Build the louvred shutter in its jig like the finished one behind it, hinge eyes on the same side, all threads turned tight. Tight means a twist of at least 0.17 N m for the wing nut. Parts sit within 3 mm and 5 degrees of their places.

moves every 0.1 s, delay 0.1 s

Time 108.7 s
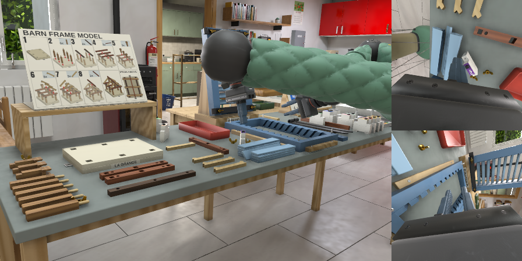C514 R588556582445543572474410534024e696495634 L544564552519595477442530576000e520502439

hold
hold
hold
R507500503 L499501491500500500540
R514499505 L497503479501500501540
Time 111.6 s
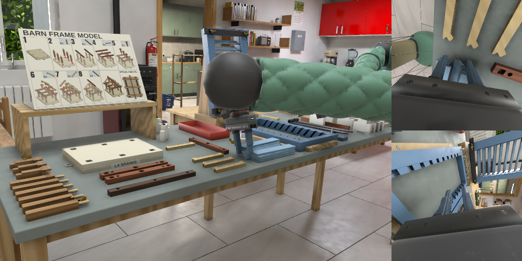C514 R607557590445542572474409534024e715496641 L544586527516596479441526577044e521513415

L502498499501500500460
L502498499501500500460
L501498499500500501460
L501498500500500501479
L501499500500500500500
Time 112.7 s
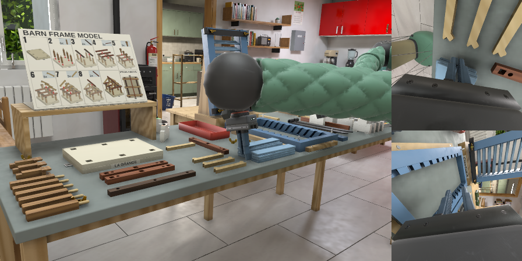C514 R607557590445542572474409534024e715496641 L543586526516597480441526577007e521514413

L484499487e502500492
Re498499500 L481499485
L479498484
L480498485
L483499486
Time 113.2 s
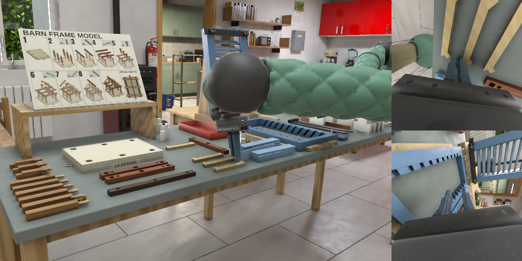C514 R607557590445542572474409534024e715496641 L533586519516597480441526577007e523514405

L487498489
L493498494
hold
hold
hold
L501498500500500500510
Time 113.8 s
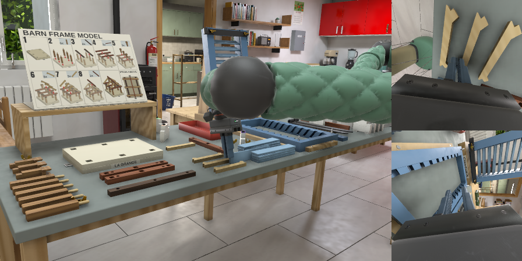C514 R607557590445542572474409534024e715496641 L529586516516597480441526577007e524515402

L501498499500500500506
hold
L502498500
hold
hold
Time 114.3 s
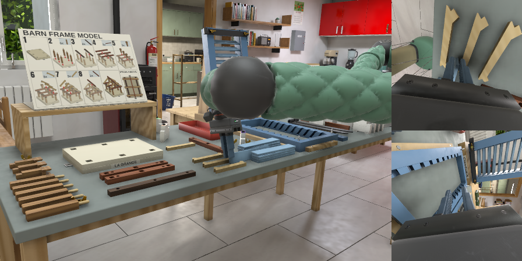C514 R607557590445542572474409534024e715496641 L529586516516597480441526577013e524515402

hold
hold
L506498503
L514498509
L522498515
L528499519
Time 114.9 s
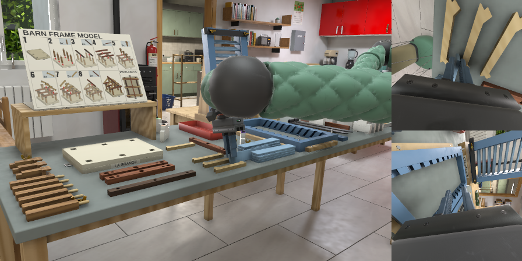C514 R607557590445542572474409534024e715496641 L534586520516597480441526577013e523515405

L528499520
L525498517
L518498511
L509498505
hold
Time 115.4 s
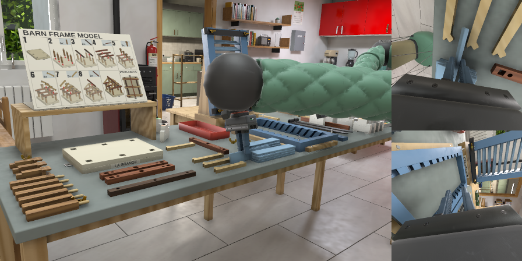C514 R607557590445542572474409534024e715495641 L544586527516597480441526577013e521514414

hold
L501498499500500500487
hold
hold
hold
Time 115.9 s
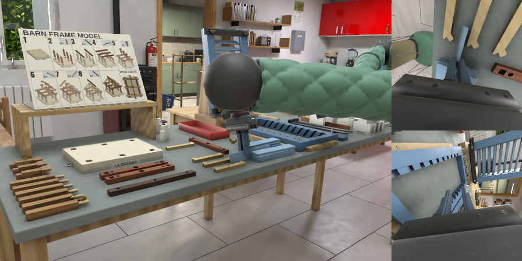C514 R607557590445542572474409534024e715495641 L544586527516597480441526577007e521514414

L501493500e500495507
L501482500
L502468500
L502455500
L502449503500500501500e500486504
L504447509501500502500e500481512
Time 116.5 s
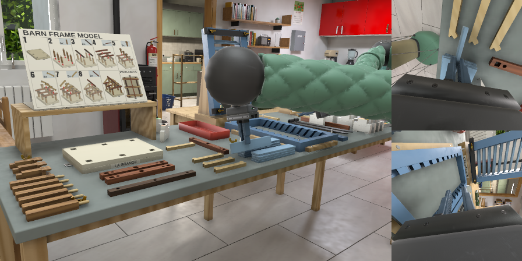C514 R607557590445542572474409534024e715496641 L544572527516597480441525577007e522509413

L508458522504500503500
L513478538507500505500
L517494550509500507500
L518501553510500508500e497491545
L518503553511500508500e499490544
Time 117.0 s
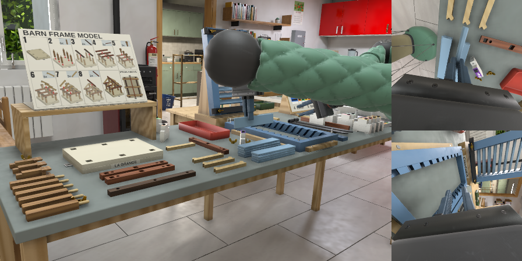C514 R607558590445542572474409534024e715496641 L549559545507599490440512579007e520501429

L518503553512500507500
L518503554512500507500
L518503553511500508500
L518504554511500508500e504496548
L518503553511500508500e506495547
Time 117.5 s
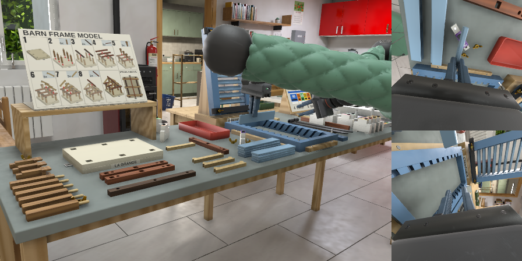C514 R607557590445542572474409534024e715495641 L557561573493599509440489579007e521497452

L518503553511500508500e507498547
L518503552511500508500e509501548
L517503553511500508500e511501549
L517502553511500508500e512502548
L518502553512500508500e514503548
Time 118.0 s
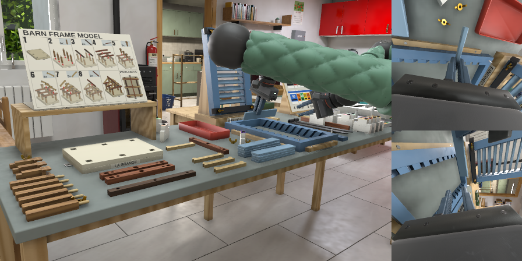C514 R607557590445542572474409534024e715495641 L566563602479594527443466575007e526495476

L517502552511500508500e515505547
L516503551511500508500e516507546
L514505549510500507500e517509545
L509511542508500506500e515514539
L501517532505500504500e511517530
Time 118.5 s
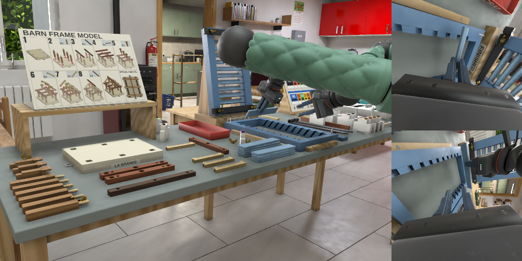C514 R607557590445542572474409534024e714495641 L572565626468585542448447567007e532496494

L495521521e506518519
L492519514e504517514
L493514508501500500500e502514509
hold
hold
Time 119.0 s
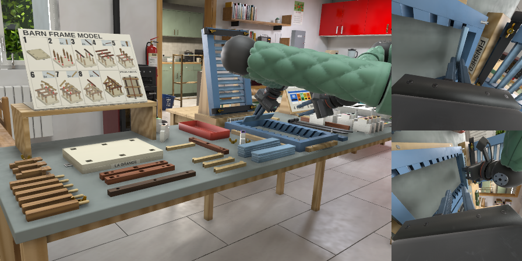C514 R607557590445542572474409534024e715495641 L570576638465582545450443565007e534502502

hold
hold
hold
L500499499
hold
hold
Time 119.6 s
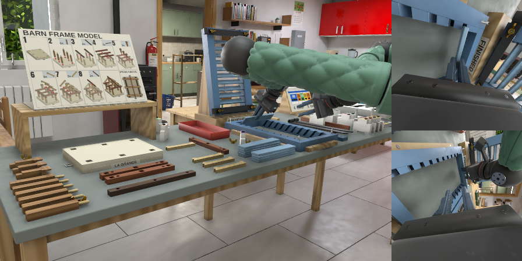C514 R607557590445542572474409534024e715495641 L570576638465582546450443565007e534502502

hold
L498501500
L496504502
L496507503
L497509505
L496512507
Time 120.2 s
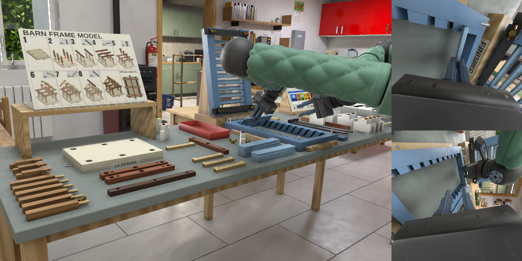C514 R607557590445542572474409534024e715495641 L568578639465582546450443565007e534504503

L495514508
L494514508
L495512507500501501510
L497506504500501501509
L500501501501500500500
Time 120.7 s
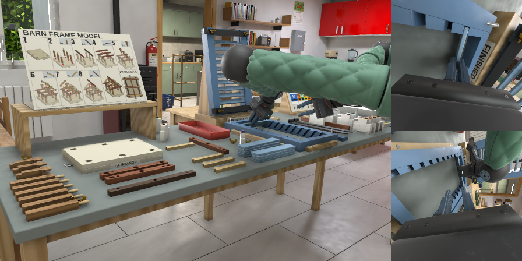C514 R607557590445542572474409534024e715495641 L565585643465582546450443565007e535508505

hold
L502497498500500500500
L505489494
L508478489e500489497
L510463486e500483495
